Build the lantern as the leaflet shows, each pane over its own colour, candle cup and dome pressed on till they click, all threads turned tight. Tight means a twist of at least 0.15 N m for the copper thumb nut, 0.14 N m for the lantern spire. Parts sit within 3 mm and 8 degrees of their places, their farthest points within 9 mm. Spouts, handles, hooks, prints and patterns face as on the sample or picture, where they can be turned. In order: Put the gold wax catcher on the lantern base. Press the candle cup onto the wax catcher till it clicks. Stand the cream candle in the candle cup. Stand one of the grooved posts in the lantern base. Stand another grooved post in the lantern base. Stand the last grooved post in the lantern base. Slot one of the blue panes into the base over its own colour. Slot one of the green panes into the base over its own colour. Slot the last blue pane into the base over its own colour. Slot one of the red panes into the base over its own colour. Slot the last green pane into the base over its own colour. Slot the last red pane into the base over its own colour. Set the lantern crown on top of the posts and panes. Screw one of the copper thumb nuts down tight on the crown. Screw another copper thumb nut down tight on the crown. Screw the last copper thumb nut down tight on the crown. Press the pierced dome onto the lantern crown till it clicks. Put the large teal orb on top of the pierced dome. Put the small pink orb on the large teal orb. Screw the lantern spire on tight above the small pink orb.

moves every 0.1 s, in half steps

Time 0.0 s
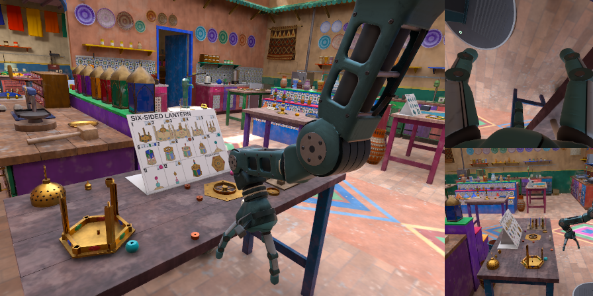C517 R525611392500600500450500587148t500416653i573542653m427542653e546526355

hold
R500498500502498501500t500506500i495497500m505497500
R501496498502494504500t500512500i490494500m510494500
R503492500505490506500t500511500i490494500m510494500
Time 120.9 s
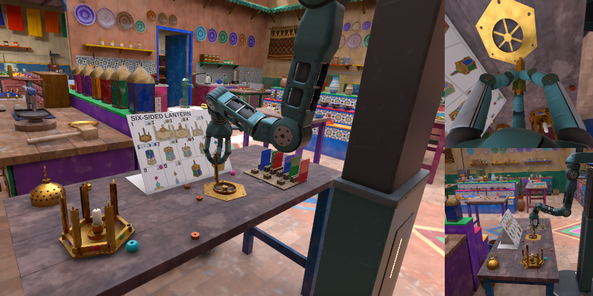C517 R497579478499600501486501401004t500492651i508505650m488507652e547537421

R424498420t499522486i475488482m530481475
R423498419497498503500t499522486i475488482m530480475
R423496419t499522486i475488482m530480475
R426496419t499522486i475488482m530480475
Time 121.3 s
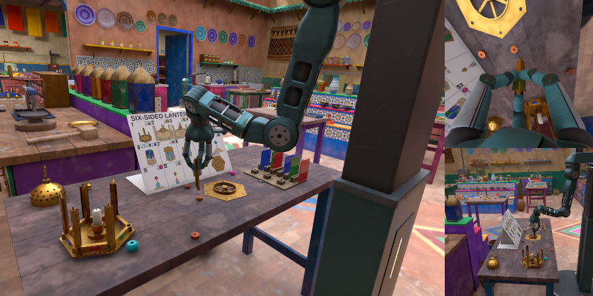C517 R481579461498600500487500401004t500492651i508505650m488507652e541536421

R426496419500500503500t499522486i475488482m530480475
R426496419t499522486i475488482m530480475
R425496417t499522486i475489482m530480475
R423496419t499522486i475489482m530480474
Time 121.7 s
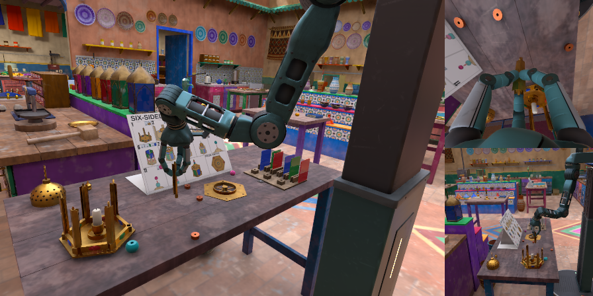C517 R465578443497600501487500401004t500492651i508505650m488507652e530534419

R423496419t499522486i475489482m530480474
R426496419499498501500t498522486i475489482m530480474
R426496419t498522486i475489482m530480474
R426496419t498522486i475489483m530480474
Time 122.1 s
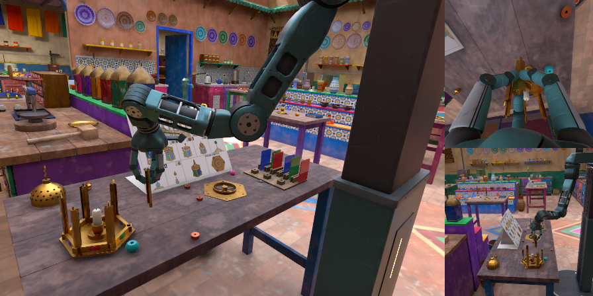C517 R449577426497600501488500401004t500492651i508505650m488507652e516529414

R429498422t498522486i475489483m530480474
R435504429t498522486i475489483m530480474
R453512448t498522486i475489483m530480474
R477522475500500503500t498522486i475489483m530480474
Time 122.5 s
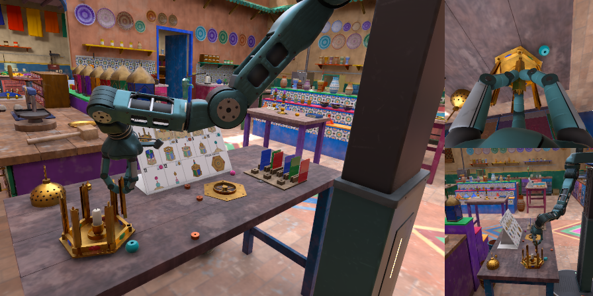C517 R437579412497600501488500401004t500492651i508505651m488507652e502520407

R496522496t498522486i475490483m530480474
Rt498522486i475490483m530480474
Rt498522486i475490483m530480474
Rt498522486i475490483m531480474
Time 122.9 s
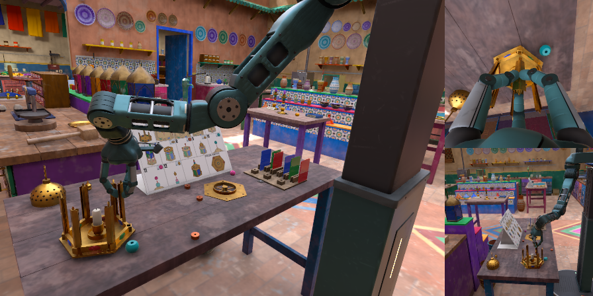C517 R437581413496600501488500401004t500492651i508505651m488507652e502520406

R500500500t498522486i476490483m531480474
R503502500t498522486i476490483m531480473
R508506506500498500500t498522486i476490483m531479473
R512510508t498522486i476490483m531479473
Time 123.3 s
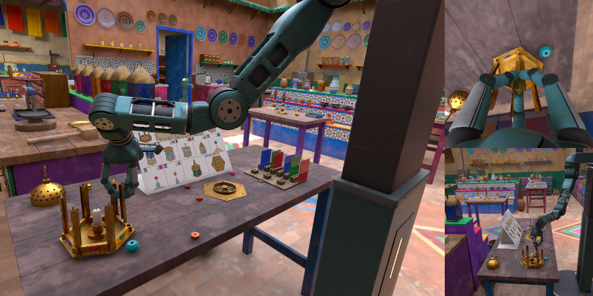C517 R438583413496600501489500401004t500492651i508505651m488507652e503520407

R512512508501498501500t498521486i476490483m531479473
R510512505501498501500t498521486i476490483m531479473
R504512502t498522486i476490483m531479473
R501510501t498522486i476491483m531479473
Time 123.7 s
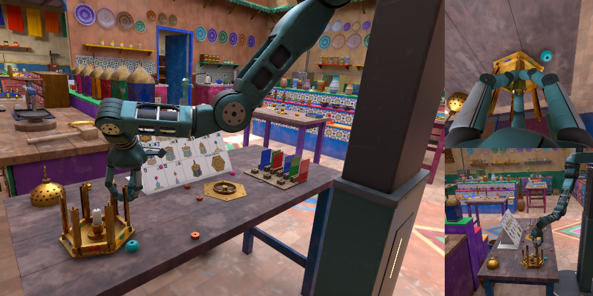C517 R439585414495600501490501401004t500492651i508505651m488507652e505522407

R500510500t498521486i476491484m531479473
R500510500t498521486i476491484m531479473
R500510500t498521486i476491484m531479473
Rt498521486i476491484m531479473
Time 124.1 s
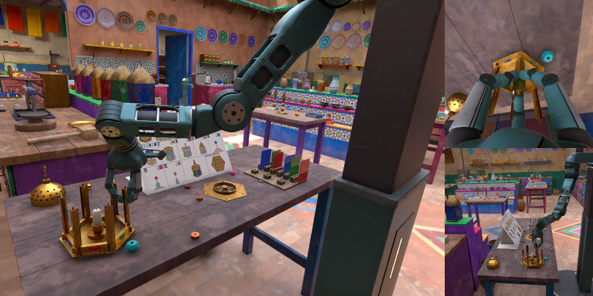C517 R439586414495600501490501401004t500492651i508505651m488507652e505522407

R501510501t498521486i476491484m531479473
Rt498521487i477491485m531479473
Rt498521487i477491485m531479473
Rt498521487i477492485m531479473
R503512500t498521487i477492485m531479473
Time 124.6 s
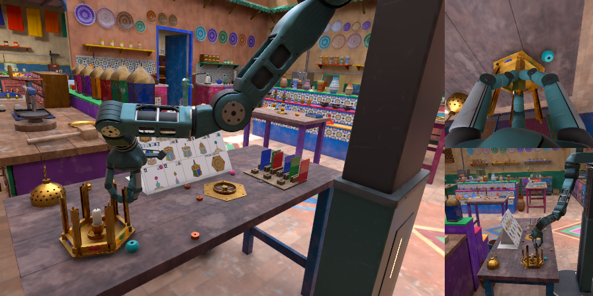C517 R439586414494600501490501401004t500492651i508505651m488507652e505522407

R503516500t498521487i477492485m531479473
R503522500t498521486i477492485m531479472
R504526499t498521486i477492485m531479472
R504530499t498521487i477492486m531479473
